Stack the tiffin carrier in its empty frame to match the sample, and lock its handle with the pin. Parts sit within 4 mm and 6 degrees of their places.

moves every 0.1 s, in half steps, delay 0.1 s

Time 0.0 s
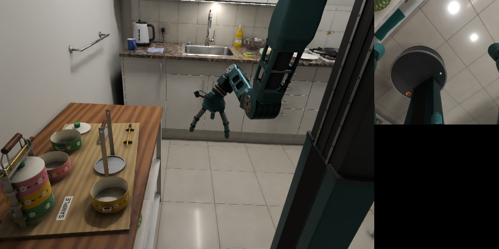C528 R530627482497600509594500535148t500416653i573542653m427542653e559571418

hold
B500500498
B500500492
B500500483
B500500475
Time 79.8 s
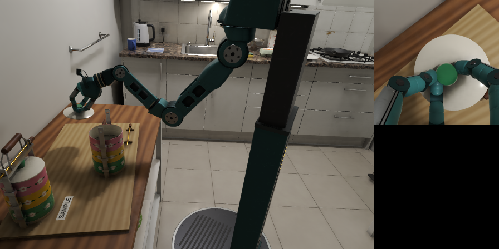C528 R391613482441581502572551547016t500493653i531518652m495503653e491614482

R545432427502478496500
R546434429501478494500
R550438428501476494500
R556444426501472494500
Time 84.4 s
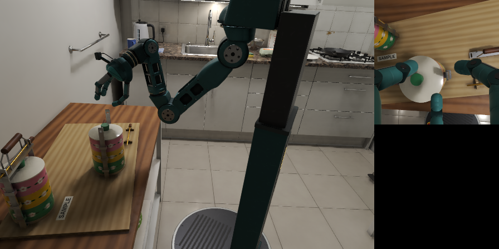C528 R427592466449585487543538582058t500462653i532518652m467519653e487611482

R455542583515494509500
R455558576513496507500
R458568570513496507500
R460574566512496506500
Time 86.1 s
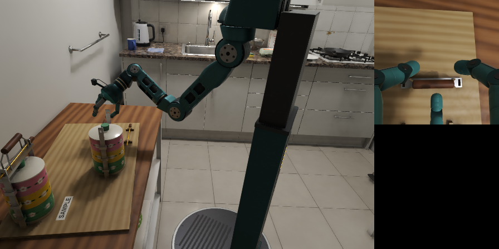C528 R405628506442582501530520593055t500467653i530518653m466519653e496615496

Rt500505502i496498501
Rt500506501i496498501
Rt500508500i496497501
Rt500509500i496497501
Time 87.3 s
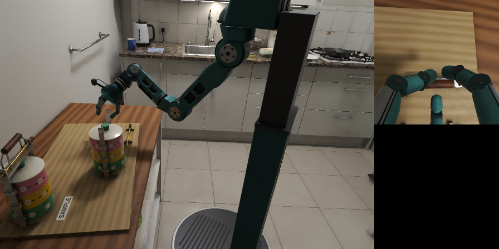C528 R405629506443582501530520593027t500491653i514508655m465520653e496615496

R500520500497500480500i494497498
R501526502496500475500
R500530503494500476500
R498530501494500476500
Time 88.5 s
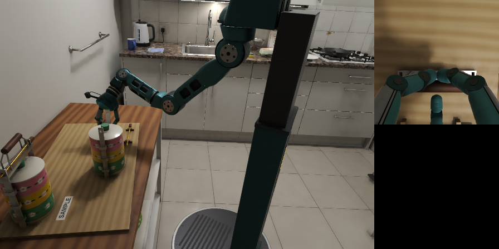C528 R405643506466594495535517592022t500491653i508505653m465520653e489609498

Rt500503500i497498500m503498500
Rt500504500i496498500m505497500
hold
Rm505497500
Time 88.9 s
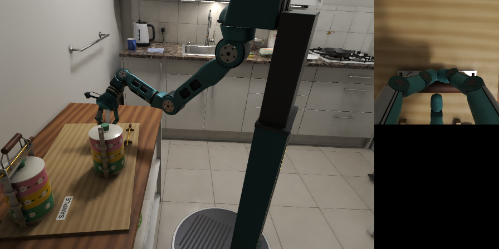C528 R405643505466594495535517592019t500492653i507504654m468519653e489609498

Rt500503499m505497500
Rm505497500
Rm505497500
Rm505497500
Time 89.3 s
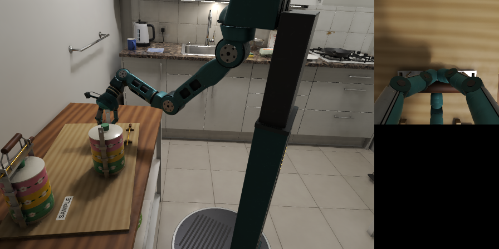C528 R405643505466594495535517592014t500493654i507504654m473516653e489609498

Rm505497500
Rt500504498i496497497m501499499
Rt500511495i487492492m510494496
Rt500518490i478487485m519489491
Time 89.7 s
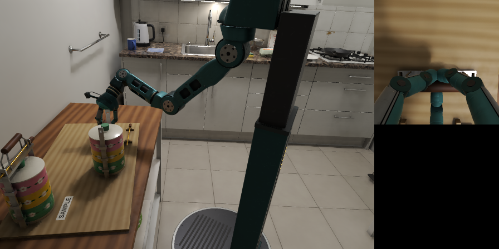C528 R405643506466594495535517592012t500493654i507504654m475514653e489609498

Rt500522486i473484479m525486487
Rt500516491i479488486m517490492
Ri480489486m516491492
hold
hold
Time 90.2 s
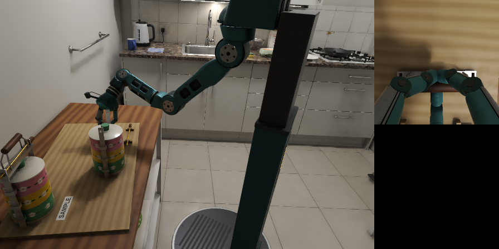C528 R405644506466594495535517592009t500494653i506503654m478513652e489609498

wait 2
R500492500
R500482500e500484500
R500472500e500470500
R500464500e500462500
R503456500t500516490i479488485m517490491e500460500
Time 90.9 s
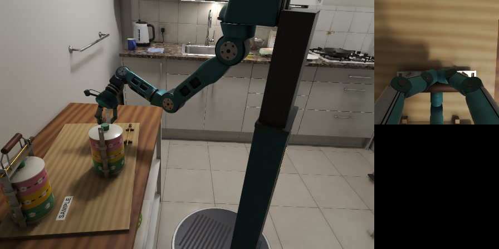C528 R405640506466594495535517592009t500494653i506503654m478513652e489605498

R503446500t500518489i477487483m519489490e498456501
R500448500t500520487i475485480m522488488e498456501
R500456500t500521486i474485479m523487487e498458501
R500460500t500521487e500460500
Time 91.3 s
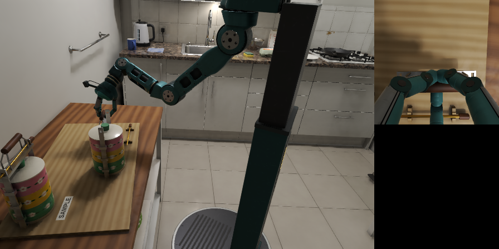C528 R405629506466594495535517592009t500494653i506503653m478513652e489596498

R500458500e500460500
R500460500m522487488e500460500
R502458499e500460500
R502460499e500460500
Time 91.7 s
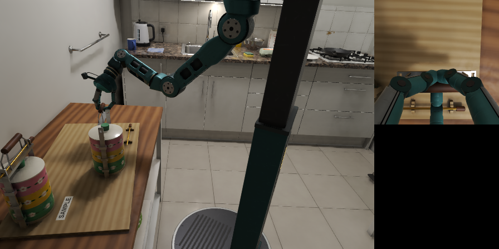C528 R405620506466594495535517592008t500494653i506503653m478513652e489587498

R500460500e500458500
R500458500e500458500
R500456500e500458500
R500458500e500458500
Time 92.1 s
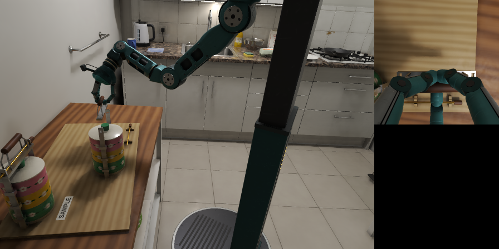C528 R405612506466594495535517592008t500494653i506503653m478513652e489578498

R500460500e500458500
R500458500e500458500
R501458502e500458500
R501458502e500458500
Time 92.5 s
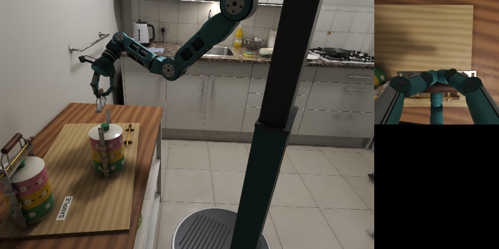C528 R405603506466594495535517592008t500494653i506503653m478513652e489569498

R502456499e500458500
R502460499e500458500
R500468500e502460499
R500480500e502472499
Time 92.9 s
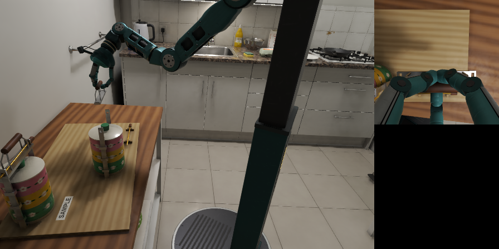C528 R405593506466594495535517592008t500494653i506503653m478513652e489560498

R500490500
hold
hold
R500496500
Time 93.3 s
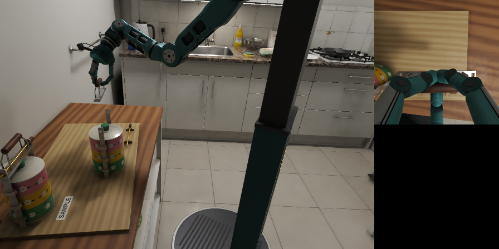C528 R405591506466594495535517592008t500494653i506503653m478513652e489556498

hold
R502496499
R509494483499500506500
R521490461501500514500
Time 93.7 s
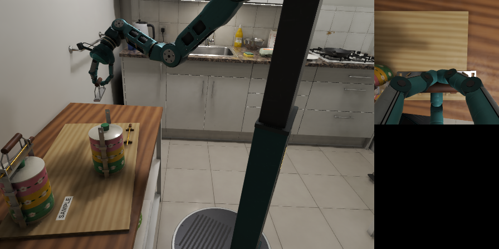C528 R405591505465594495535517592008t500494653i506503653m478513652e489557498

R535484437500500523500
R546476419500502526500
R550472408500502523500
R549472406501500517500
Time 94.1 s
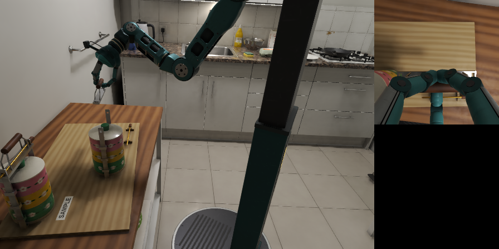C528 R413587490451587496532522592008t500494653i506503653m478513652e501567490

R547474408
R545474407499498496500
R543480406499498486500
R543488406498500481500
